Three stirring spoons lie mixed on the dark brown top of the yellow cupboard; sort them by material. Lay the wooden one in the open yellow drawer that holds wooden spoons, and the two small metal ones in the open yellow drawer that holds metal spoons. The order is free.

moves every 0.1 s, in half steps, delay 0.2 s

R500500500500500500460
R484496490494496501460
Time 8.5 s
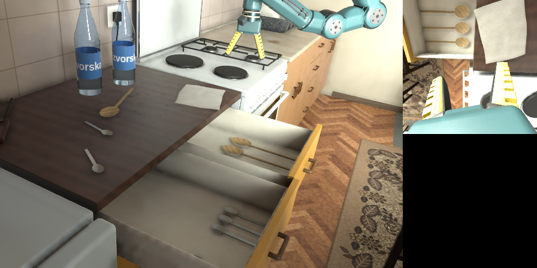C527 R545585571499600491402500518092e617552581

R462492475482492503460
R444488464474490504464
R435486459468488505500
R433486457466486505500
R433486459466486503500
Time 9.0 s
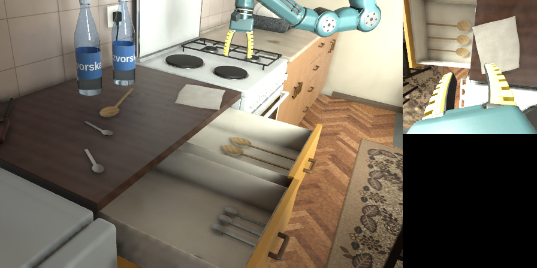C527 R536583565498597477401501512055e611550580

R437488457466486503500
R439488456466486503500
R443488458466486501500
R444488460466486501500
R448488461465488499500
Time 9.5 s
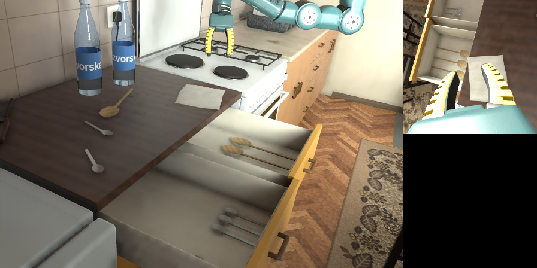C527 R519580553502585448400501498051e594545580

R450486463465488499500
R454484464467488499500
R459484466469490496500
R472488476477494497500
R487496492490498499500
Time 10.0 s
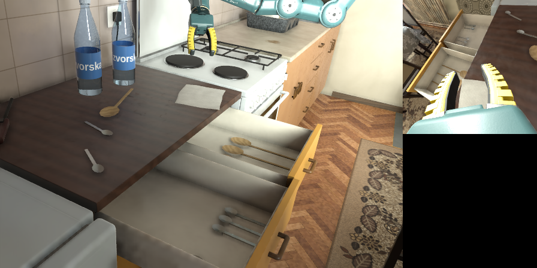C527 R505576542512565425401500485051e576538582

hold
hold
hold
B502500500
B509500500
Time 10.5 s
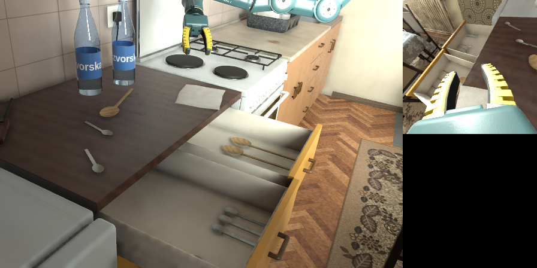C527 R503575540514559420401500483051e570534582

B518500500
B526500500
B534500500
B542500500
B549500500
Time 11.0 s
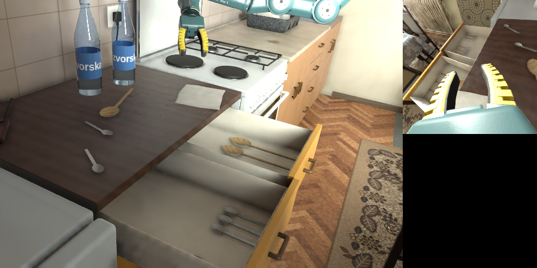C527 R499575533514559420401500483051e567535576

B554500500
B559500501
B563500501
R500498498 B566500500
B568500500
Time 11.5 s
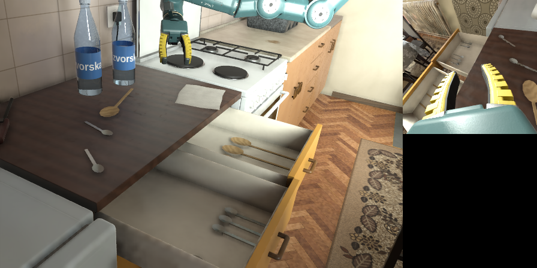C527 R485575506514559420401500483051e555535551

B568500500
B568500500
B566500500
B564500500
B560500501
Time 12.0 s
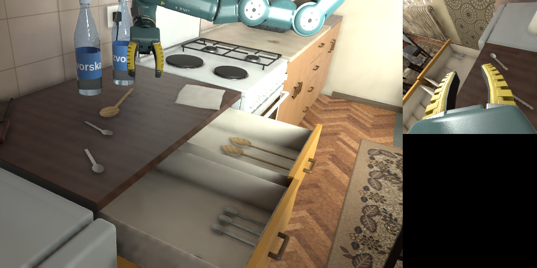C527 R468575472514559420401500483051e537535518

B556500501
B550500500
B543500500
B536500500
B529500500
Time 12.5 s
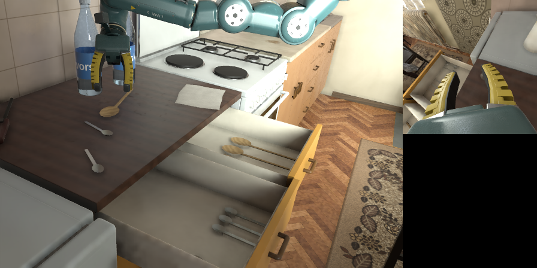C527 R453575444514559420402500483051e522534489

B521500500
B512500500
hold
hold
hold
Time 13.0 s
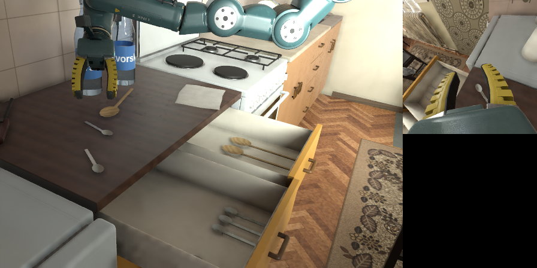C527 R448575433514559420402500483051e516534476

hold
hold
R500502500
R500510500e500510500
R500522500e500522500
R500534500e500534500
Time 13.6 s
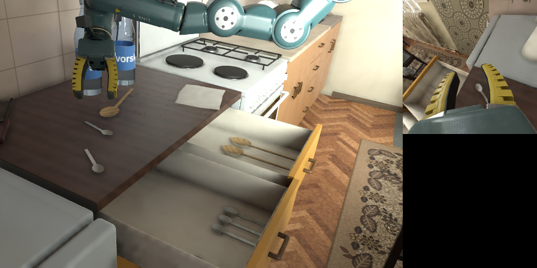C527 R448575434514559420402500483051e516535476

R500546500e500542500
R500552500e500546500
R500548500e500544500
R500542500e500542500
R500538500e500540500
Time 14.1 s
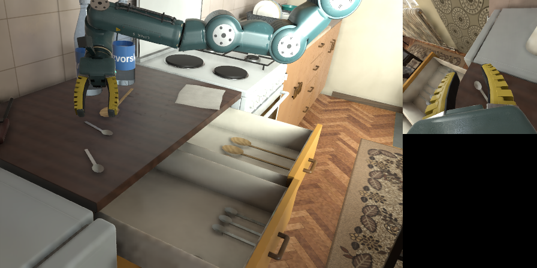C527 R448587434514559420402500483051e516544476

R500538500e500540500
R500538500e500540500
R500538500e500538500
R500536500e500536500
R500534500e500536500
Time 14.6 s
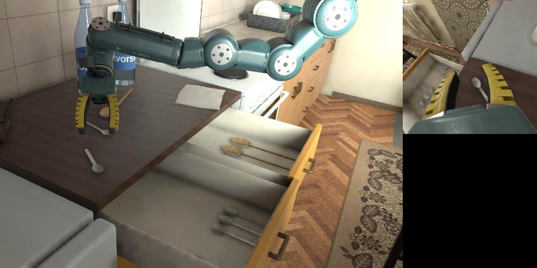C527 R448598434514559420402500483051e516556476

R500534500e500536500
R500534500e500536500
R500528500e500532500
R500516500e500522500
R500504500
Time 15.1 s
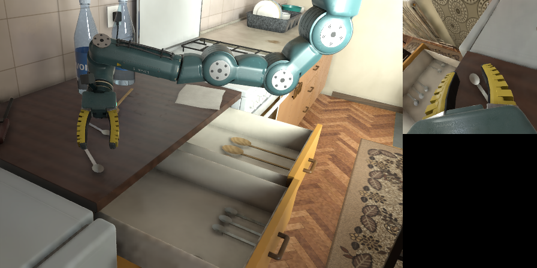C527 R448608434514559420402500483051e516566476

hold
hold
hold
R500506498
R500524488
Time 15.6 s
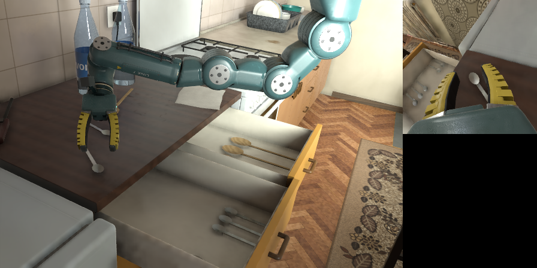C527 R448609434514559420402500483051e516568476

R501544478
R501550480
R500542488
R499532496
R500522498
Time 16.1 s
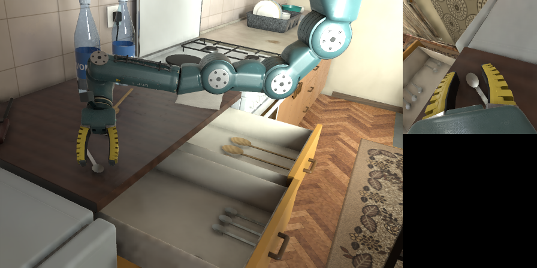C527 R448618430514559420402500482051e515571474

R500510500
R500510500500502500490
R500510500500502500490
R500510500502500500490
R500510500502500500490
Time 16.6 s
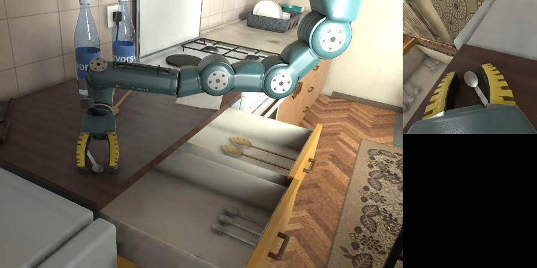C527 R448620430514558420402500483050e515572474

R500510500500502500490
R502510500500502500473
hold
hold
hold
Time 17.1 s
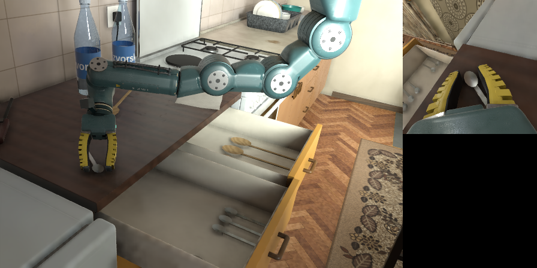C527 R448620430514559420401500483030e515572474

hold
R500498498
R502476498
R505452495
R513438492
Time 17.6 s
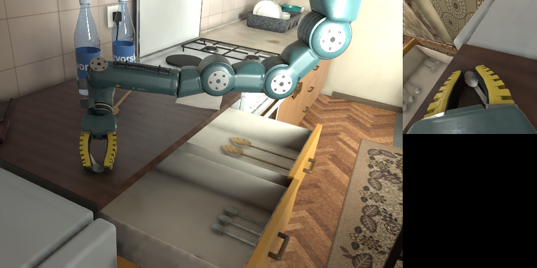C527 R448620430514559420401500483023e515572474

R515448492
R510476497
hold
hold
hold
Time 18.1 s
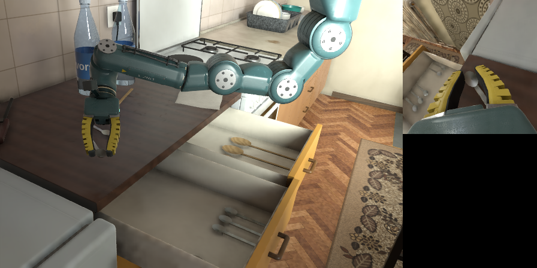C527 R451608428514559420401500483023e519570473

hold
R526494470500506500500
R556490441500512500500
R581500430500516500500
R582510437502518500500
R586522449504518499500
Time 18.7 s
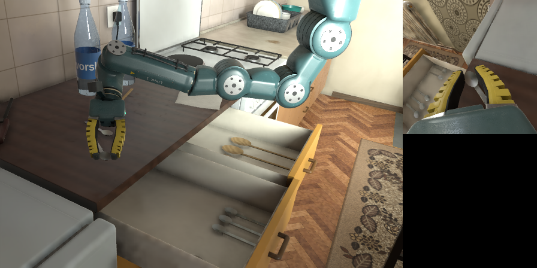C527 R457607422510559420401500488023e527574471

R587536459506520499500
R582558478506524499500
R572576497506528499500
R553588518502528500500
R530596538498530500500
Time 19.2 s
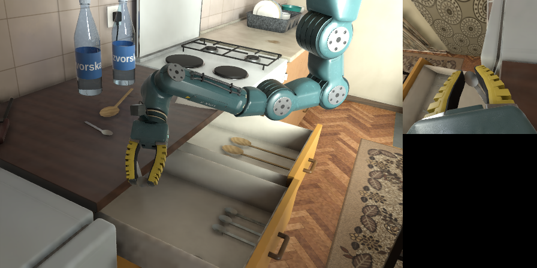C527 R480615409493563423400500508023e557585471

R510600551494530501500
R498596557494526501500
R494592553494524503500
R495588545496522503500
R499574533498516502500
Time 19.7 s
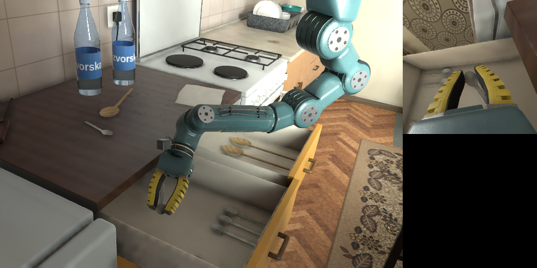C527 R487641419473561426406500535023e576592478

R497554521498508500500
R497536508500504500500
R499522504500502500530
R502512502
R500504500
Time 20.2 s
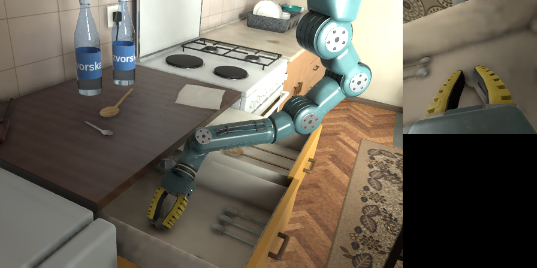C527 R486658427463559428411500546023e578597479

hold
hold
hold
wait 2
R508470499500498500500
R514434496500494500500
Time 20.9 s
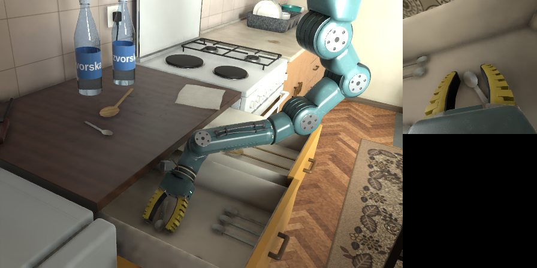C527 R486659428462559428411500546049e578598479

R515410494498492500500
R519402493496488501500
R525398494496486503500
R526400498496484503529
R513404518496484501500
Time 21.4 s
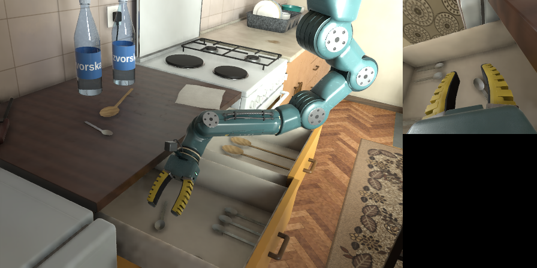C527 R489642427466558426409500541051e583593481

R494410539496486501500
R478424560496488501500
R468436573498492498500
R459446581500494498500
R454454584
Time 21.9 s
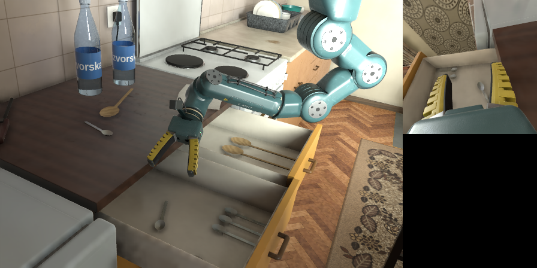C527 R491617434475555420405499530080e581588480

R452460584502496500500
R452466584
R450470586
R450474586502500500500
R448474586
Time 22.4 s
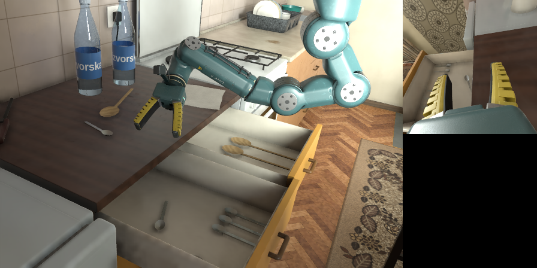C527 R478605457478555420403500526080e563585483

R448474584502500500500
R446478587504502499500
R446480587
R444484585502504500500
R442488585502506502500
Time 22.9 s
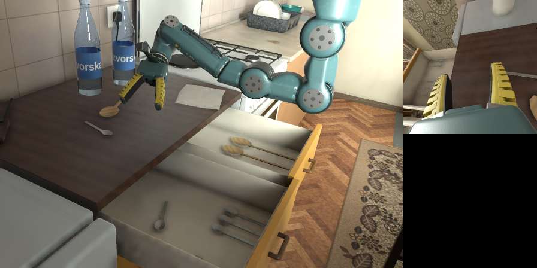C527 R464598481479556420403500526080e544578494

R442498585504508501500
R439512582504512499500
R439532570502516500500
R445548555502518502500
R459550534502516502500
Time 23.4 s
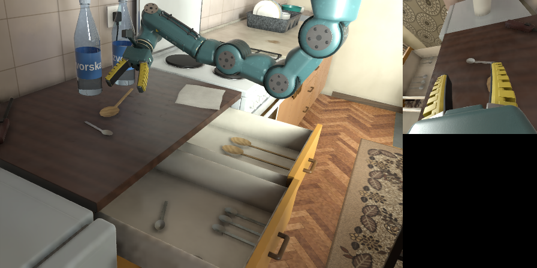C527 R448597505475557422405501531080e526567508

R470544519504512501500
R481534507
R490522497502504500500
R495512497
hold
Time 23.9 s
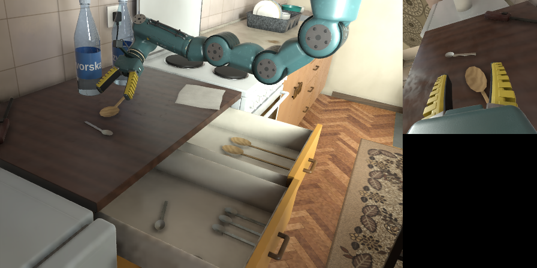C527 R439608514467558426409500541080e520565513

Re500518500
Re500516502
hold
R500500500
R498504498
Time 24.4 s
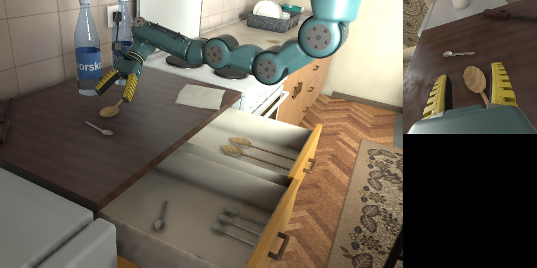C527 R438609513466559426409500542080e520567512

R492522489
R487542482
R487546484
R493538491500500502500
R498530498
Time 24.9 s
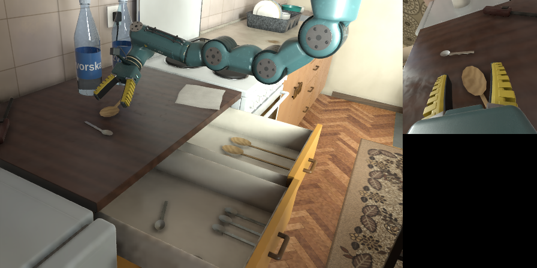C527 R437614511466559426409500542080e518568512

R500522500
R498510500
hold
R500506500500500500490
R500506500500500500490
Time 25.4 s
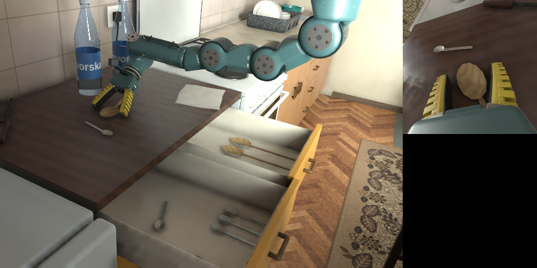C527 R435621510466558426409500542081e517569512

R500506500500500500490
R502506498502500500490
R502506498502500500490
R500508498500500500490
R498508498500500500490
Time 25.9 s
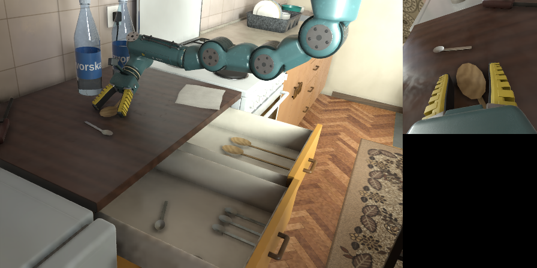C527 R435621510466558426409500542072e517569512

R500508498500500500472
hold
hold
hold
hold
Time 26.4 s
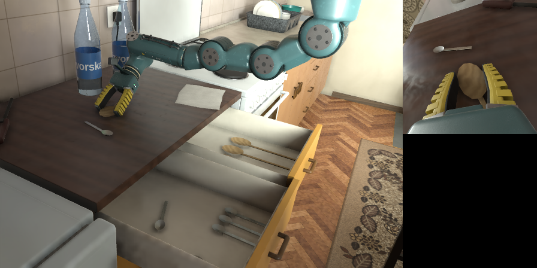C527 R435620510466558426409500542053e517568512

R501506496
R503488495
R505464495
R511442492
R515438492
